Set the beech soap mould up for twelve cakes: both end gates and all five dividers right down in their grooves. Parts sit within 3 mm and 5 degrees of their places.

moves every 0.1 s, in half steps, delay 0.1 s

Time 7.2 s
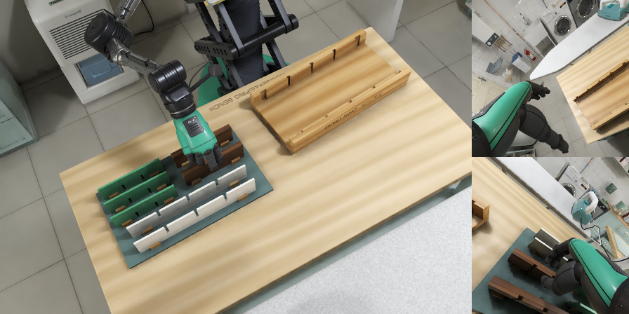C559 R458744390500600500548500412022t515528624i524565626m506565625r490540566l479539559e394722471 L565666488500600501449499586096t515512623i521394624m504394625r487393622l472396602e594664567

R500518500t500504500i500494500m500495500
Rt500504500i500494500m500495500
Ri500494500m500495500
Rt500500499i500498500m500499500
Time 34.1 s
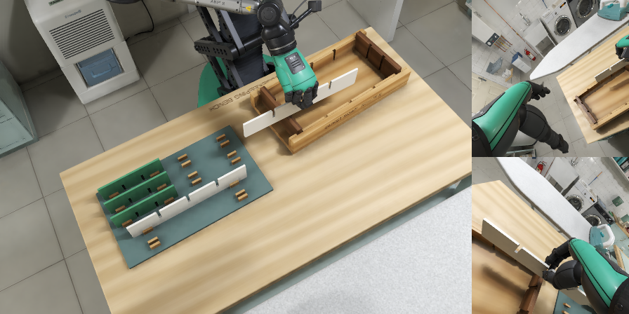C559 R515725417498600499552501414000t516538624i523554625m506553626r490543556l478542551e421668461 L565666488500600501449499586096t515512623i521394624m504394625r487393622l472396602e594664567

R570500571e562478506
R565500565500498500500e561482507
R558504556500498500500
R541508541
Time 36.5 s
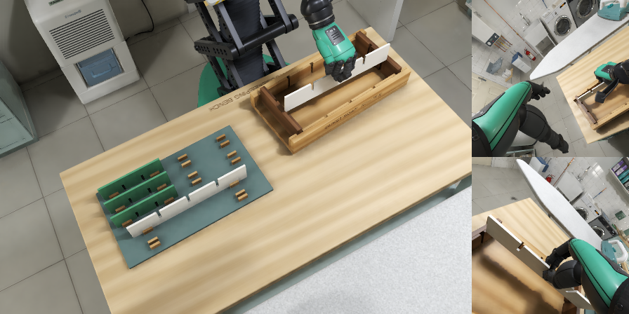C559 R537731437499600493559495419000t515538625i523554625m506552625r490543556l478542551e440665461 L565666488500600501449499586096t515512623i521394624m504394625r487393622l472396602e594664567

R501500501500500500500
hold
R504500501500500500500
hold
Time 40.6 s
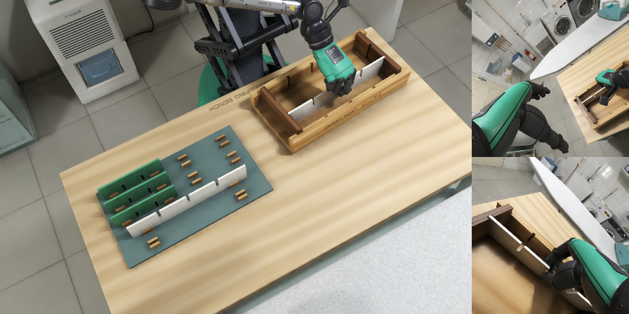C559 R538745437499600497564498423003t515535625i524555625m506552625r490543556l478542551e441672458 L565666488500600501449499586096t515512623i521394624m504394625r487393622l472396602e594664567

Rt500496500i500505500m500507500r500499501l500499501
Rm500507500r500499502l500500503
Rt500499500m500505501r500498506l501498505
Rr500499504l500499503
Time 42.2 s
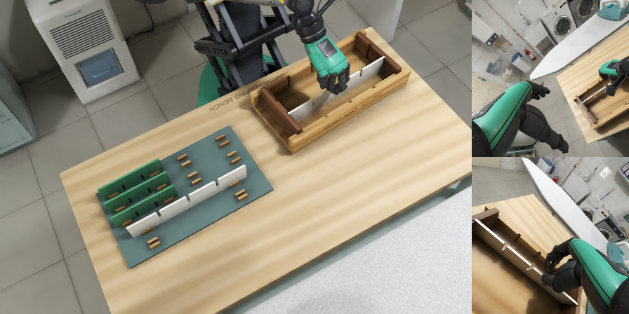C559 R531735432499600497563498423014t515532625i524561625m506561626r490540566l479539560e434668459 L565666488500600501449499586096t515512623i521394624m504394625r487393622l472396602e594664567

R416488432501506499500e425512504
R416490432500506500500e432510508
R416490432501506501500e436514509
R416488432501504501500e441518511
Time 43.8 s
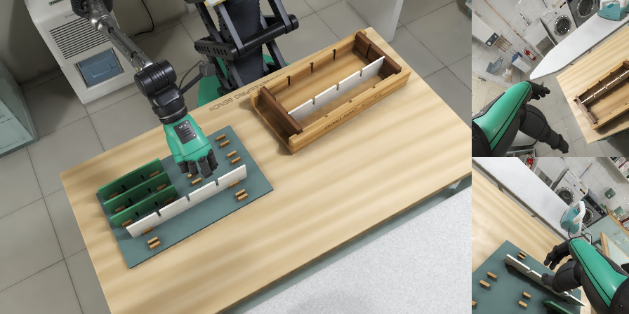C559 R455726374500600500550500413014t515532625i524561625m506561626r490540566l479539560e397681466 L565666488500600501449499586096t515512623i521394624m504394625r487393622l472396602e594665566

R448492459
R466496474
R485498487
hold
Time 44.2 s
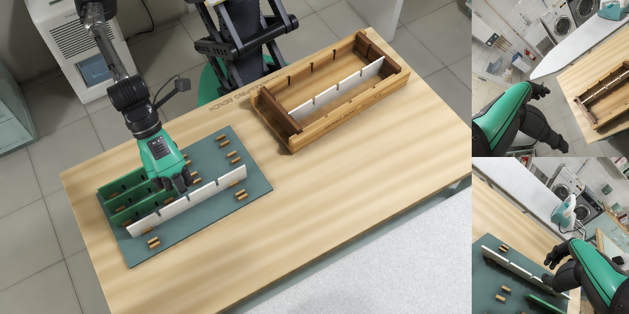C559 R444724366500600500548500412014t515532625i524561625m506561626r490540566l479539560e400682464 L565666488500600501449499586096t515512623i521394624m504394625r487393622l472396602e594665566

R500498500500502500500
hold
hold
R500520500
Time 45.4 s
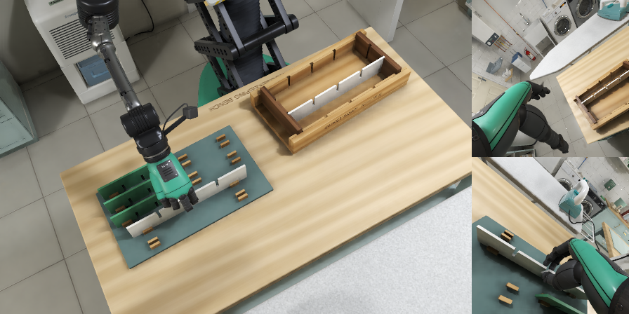C559 R444747366500600500547500412007t515536625i524559626m506557626r490540566l479539560e400688463 L565666488500600501449499586096t515512623i521394624m504394625r487393622l472396602e594664567

R500506503t500506500i500493500m500494500e499500501
Rt500503499i500498499m500498499
Rt500507497i499498498m499497498r500500499l500500499
Rt501512495i499497497m499496496r500500497l501500497
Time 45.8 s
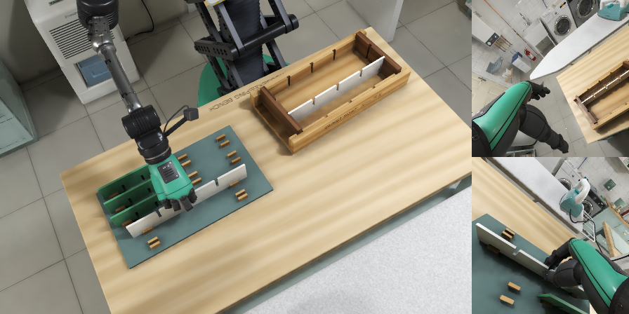C559 R444748366500600500547500412001t515538625i524554626m507554626r490540566l479539560e399688463 L565666488500600501449499586096t515512623i521394624m504394625r487393622l472396602e594665566

Rt501513495i499495498m499494497
R500494500t501512496m500494497r500500497l501501497
R500478500t501511496r500500497l501500497
R500456500r500500497l500500498
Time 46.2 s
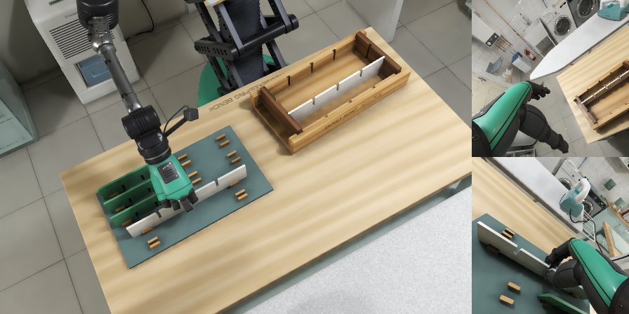C559 R444748366500600500547500412000t515539624i524555626m506555626r490540562l479540556e399688463 L565666488500600501449499586096t515512623i521394624m504394625r487393622l472396602e594665566

R500430500r500500497l500500498
R504410504
R518416519r500501497l500501498
R537434537499498501500e489470514
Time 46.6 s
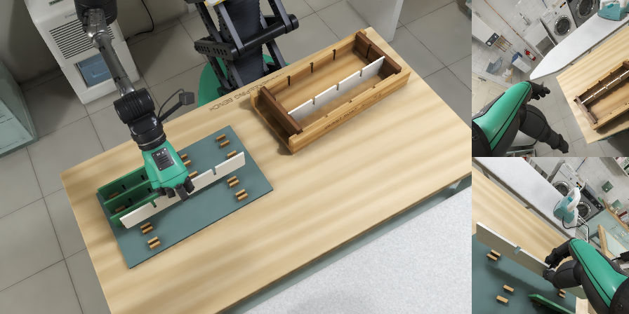C559 R445732366500600500547500412000t515539624i524554625m507555626r491540559l479540554e399685464 L565666488500600501449499586096t515512623i521394624m504394625r487393622l472396602e594665566

R552464555
R565488568r499501499l500501499
R570500574501498501500
R572500573
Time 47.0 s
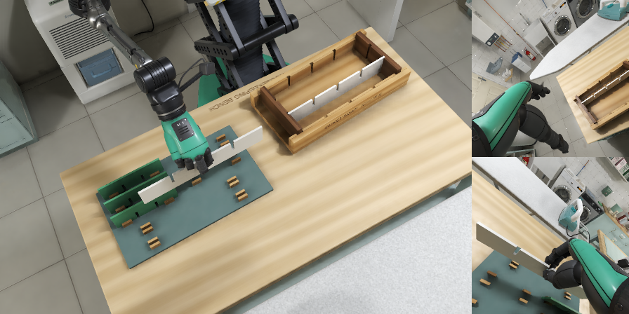C559 R458726379500600499548499412000t515539624i524554625m507555626r490541557l479541552e395681467 L565666488500600501449499586096t515512623i521394624m504394625r487393622l472396602e594665566

R572498573500498500500r500501499l500501499
R572500573500498500500e506486500
R572500573501498501500e514478497
R572500573501498501500
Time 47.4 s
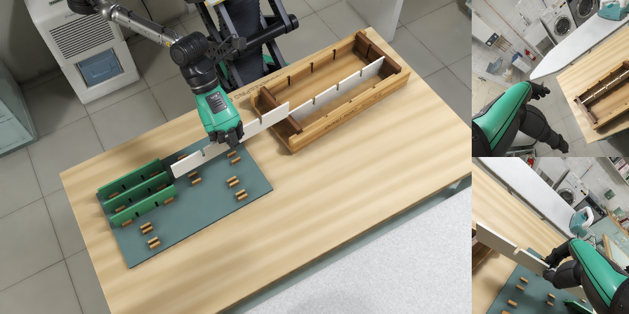C559 R474726394499600499549499413000t515539624i524554625m507555626r490542556l478542551e395679468 L565666488500600501449499586096t515512623i521394624m504394625r487393622l472396602e594664566

R572500573
R572500573500498500500
R572500573500496500500e531476492
R572500573e541472490
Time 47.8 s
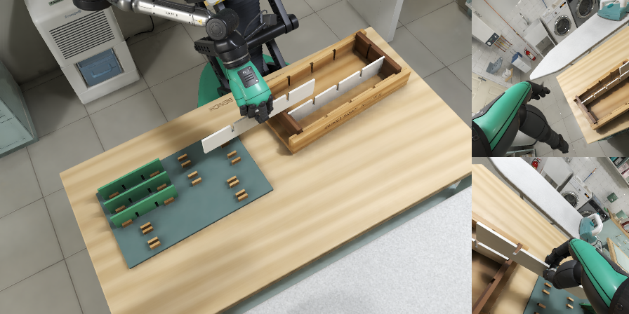C559 R490726410499600498550499413000t515539624i524554625m507555626r490542556l478542551e400676466 L565666488500600501449499586096t515512623i521394624m504394625r487393622l472396602e594664567

R572498573501498501500e545474489
R572498573e551474489
R570500571500498500500e557472492
R570500574500498500500e562476492
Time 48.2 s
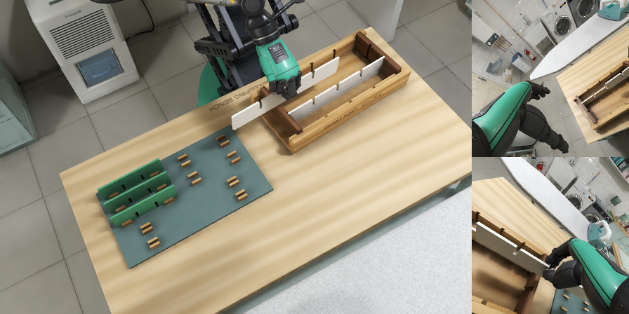C559 R507726425498600499551500414000t515539624i524554625m507555626r490542556l478542551e410670463 L565666488500600501449499586096t515512623i521394624m504394625r487393622l472396602e594664567

R572500573e565476495
R570500571500498500500e569474499
R565502565501496501500e566478502
R556504557
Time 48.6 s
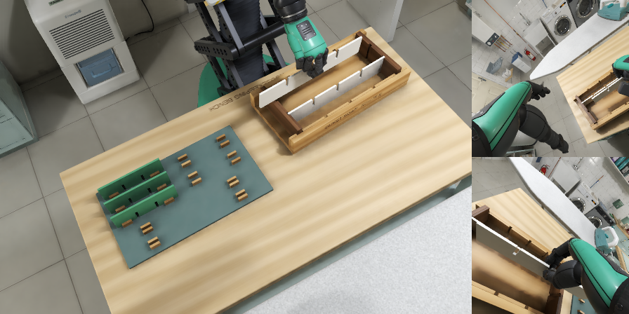C559 R522726440498600498553500415000t515539624i524554625m507555626r490542556l478542551e424664462 L565666488500600501449499586096t515512623i521394624m504394625r487393622l472396602e594665566

R539508543
R522512526
R510508510
hold
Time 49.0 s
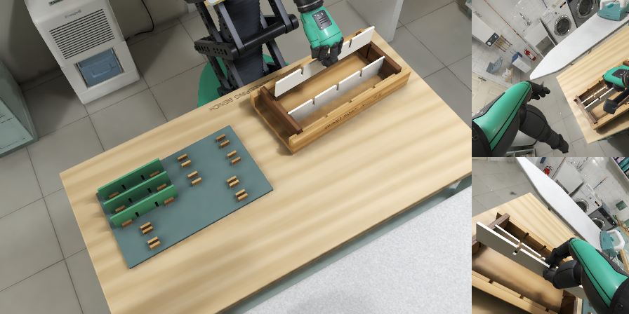C559 R530728448497600499553500415000t515539624i524554625m507555626r490542556l478542551e435662462 L565666488500600501449499586096t515512623i521394624m504394625r487393622l472396602e594664567

hold
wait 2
R499498501499500499500
R497502503493502496500
R496504504489504491500
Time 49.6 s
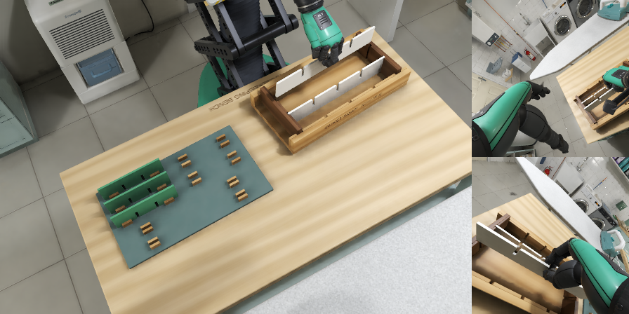C559 R531728448498600498553500415000t515539624i524554625m507555626r490542556l478542551e435662462 L565666488500600501449499586096t515512623i521394624m504394625r487393622l472396602e594664567

R496506504492504494500
R497508503
R500510500
R500510500
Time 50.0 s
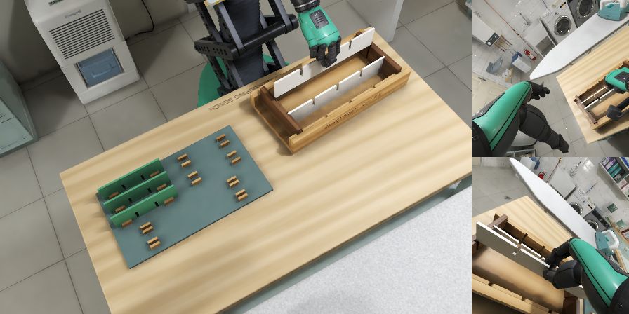C559 R530730448502600493551493414000t515539624i524554625m507555626r490542556l478542551e434662462 L565666488500600501449499586096t515512623i521394624m504394625r487393622l472396602e594664567

R500510500
R501506501
R503504503t500511496m499493496r500501500
R503504503
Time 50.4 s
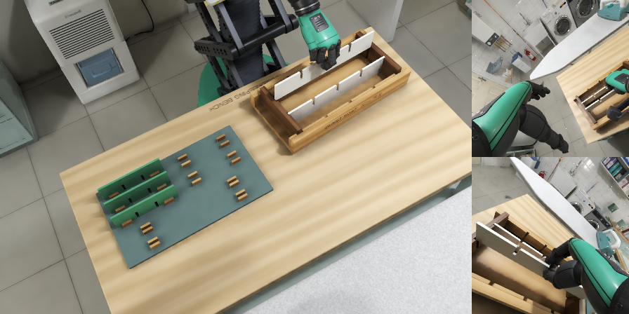C559 R530732448501600493551493414000t515539624i524554625m507555626r490542556l478542551e435663462 L565666488500600501449499586096t515512623i521394624m504394625r487393622l472396602e594664567

R500506500501500499500
R497506500503500497500
R496504499
R497502500500500497500
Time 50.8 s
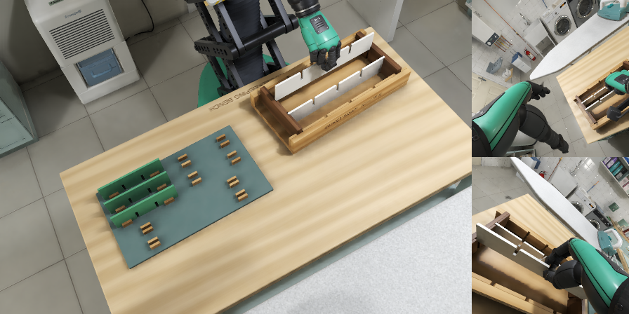C559 R530733449502600494551494414000t515539624i524554625m506554625r490543556l478542551e435664461 L565666488500600501449499586096t515512623i521394624m504394625r487393622l472396602e594664567

hold
R500498500
hold
hold
hold
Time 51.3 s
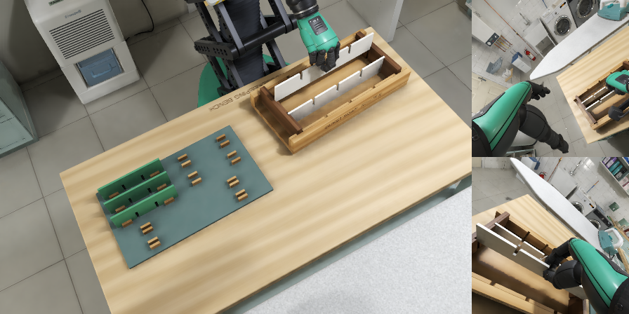C559 R530734448503600494551493414000t515539624i524554625m506554625r490543556l478542551e434664461 L565666488500600501449499586096t515512623i521394624m504394625r487393622l472396602e594664567

R500510500503500500500
R499522499504500499500e500506497
R499530499
R500532500
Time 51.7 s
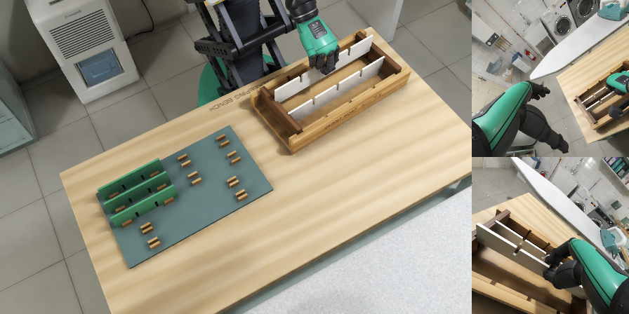C559 R530737448504600496551494414000t515539624i524554625m506554625r490543556l478542551e434665461 L565666488500600501449499586096t515512623i521394624m504394625r487393622l472396602e594664567

R499534501
R499530501
R500524500
R500516500t500508497i499496498m500495498
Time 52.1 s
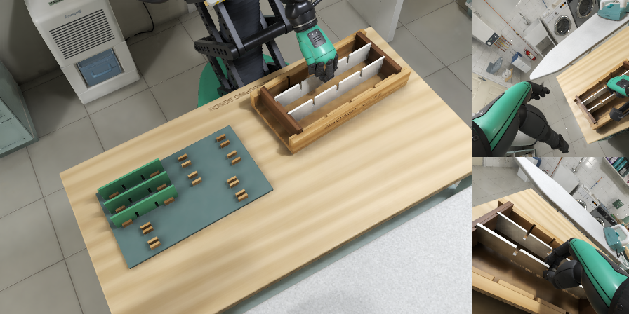C559 R530744448504600496551494414000t515539624i524554625m506554625r490543556l478542551e436668459 L565666488500600501449499586096t515512623i521394624m504394625r487393622l472396602e594664566

Rt500503499i500499499m500498499
Rt500499500i500501500m500501500
Rt500499500i500502500m500502500
R500500500t500498500i500502500m500502500
Rt500498500i500503500m500502500
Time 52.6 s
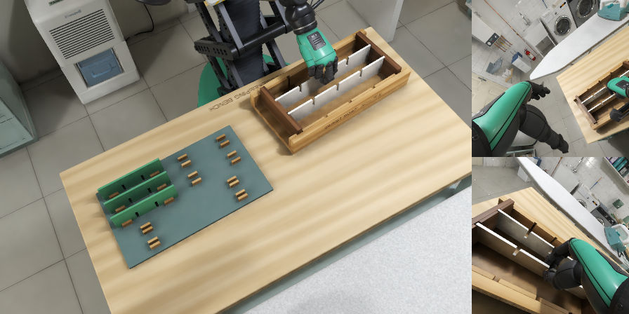C559 R530745448504600496551494414004t515537624i524555625m506556625r490543556l478542551e436669459 L565666488500600501449499586096t515512623i521394624m504394625r487393622l472396602e594664566

Rt500495500i500505500m500505500r500499501l500499501
Rt500496500m500504500r500500503l500500503
Rr500499504l500499504
Rl501498506
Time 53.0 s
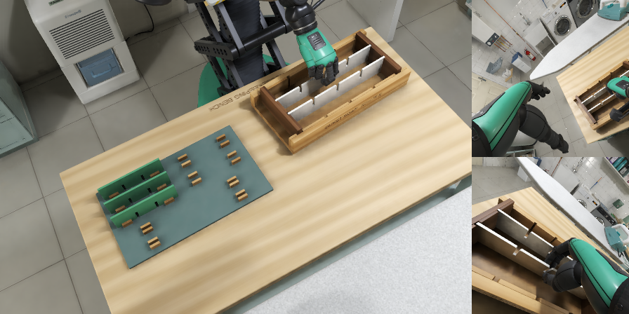C559 R530746448504600496551494414012t515533624i524560625m506560625r490543557l478542552e436669459 L565666488500600501449499586096t515512623i521394624m504394625r487393622l472396602e594664567

Rr500497504
Rr500498504l500500502
Rr500499505l500500502
Rr500500502
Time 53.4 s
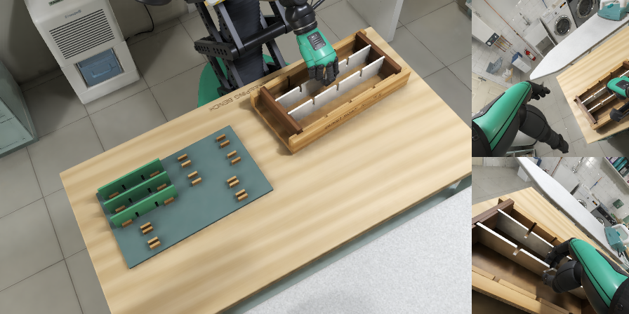C559 R530746448504600496551494414014t515532624i524561625m506561625r490540563l478540558e436669459 L565666488500600501449499586096t515512623i521394624m504394625r487393622l472396602e594664567

Rr500500502
R500496500
R500478500
R494458497e483478508
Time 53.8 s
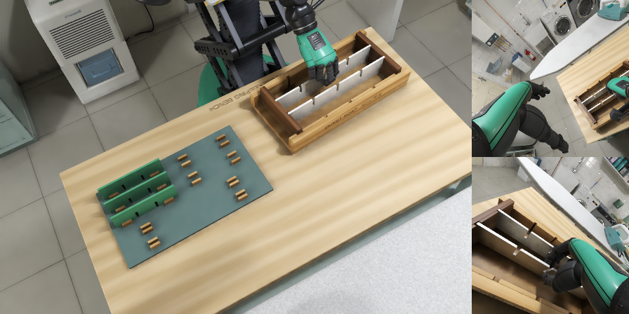C559 R530745448504600496551494414014t515532624i524561625m506561625r490540566l478540559e436669459 L565666488500600501449499586096t515512623i521394624m504394625r487393622l472396602e594665567

R475452483e465478510
R452456463e436490507
R431474444e418506505
R420492436501500501500e412520505
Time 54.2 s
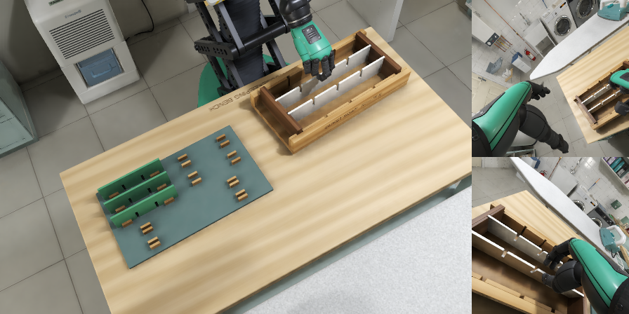C559 R525736444504600496551494414014t515532624i524561625m506561625r490540566l478540559e428666461 L565666488500600501449499586096t515512623i521394624m504394625r487393622l472396602e594664567

R416498432e412522511
R416498432e415532514
R417498433501502501500e418546514
R417500433
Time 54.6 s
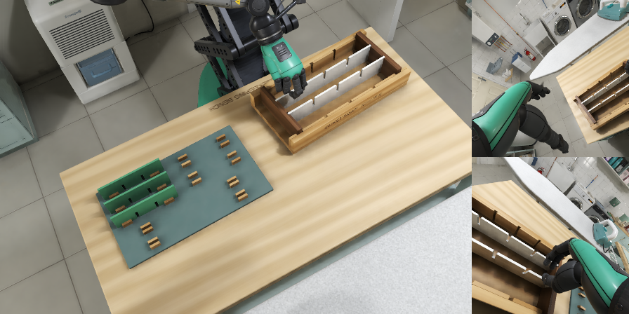C559 R506735430504600496551495414014t515532624i524561625m506561625r490540566l478540559e409671463 L565666488500600501449499586096t515512623i521394624m504394625r487393622l472396602e594664567

R416500432
R416498432
R416498432501502501500
R416498432
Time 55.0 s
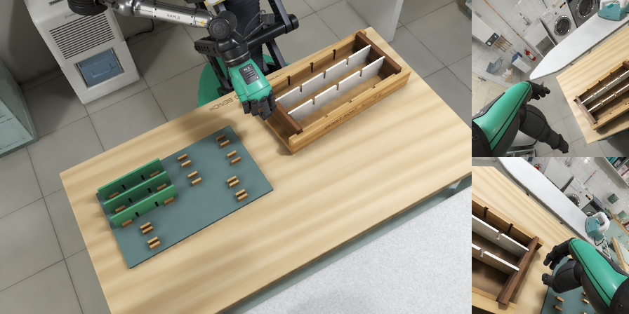C559 R487735416503600497550496414014t515532624i524561625m506561625r490540566l478540559e394681468 L565666488500600501449499586096t515512623i521394624m504394625r487393622l472396602e594664567

R417498433
R417500433
R416500432499502501500
R414498433
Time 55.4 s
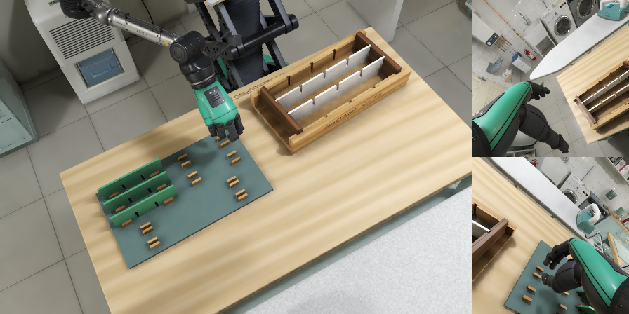C559 R468735401503600498550497413014t515532624i524561625m506561625r490540566l478540559e386687473 L565666488500600501449499586096t515512623i521394624m504394625r487393622l472396602e594664567

R416498432501502501500
R416498432
R416498432
R417500433499502501500
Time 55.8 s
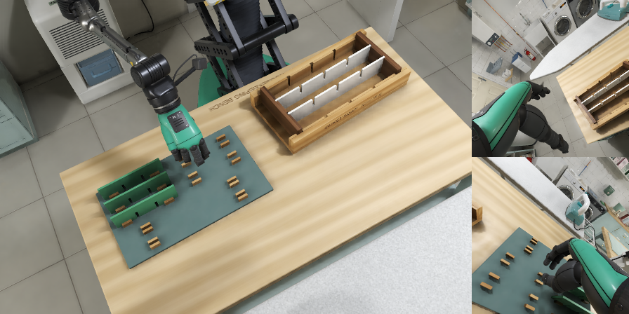C559 R449735387502600499549499413014t515532624i524561625m506561625r490540566l478540559e384689474 L565666488500600501449499586096t515512623i521394624m504394625r487393622l472396602e594664567

R417500433e517492486
R420502433e524490479
R425512439501502501500e530494476
R434522447e534500475
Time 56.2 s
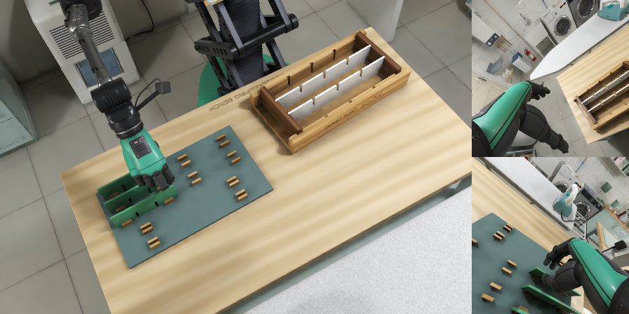C559 R430736372501600500548499412014t515532624i524561625m506561625r490540566l478540559e387688471 L565666488500600501449499586096t515512623i521394624m504394625r487393622l472396602e594664567

R452520460
R470514476
R485508490
hold
